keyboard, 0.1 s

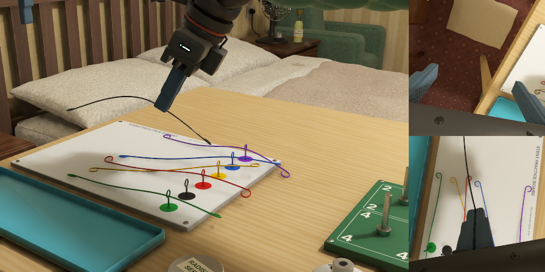R -60 219 726, -46 88 13, 26 0 97, 1. L -359 115 910, 0 100 0, 91 0 -42, 110. Camera 329, 0 35 94, 100 0 0

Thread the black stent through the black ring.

R> a2 s18 q9 z3 L> a1 s1
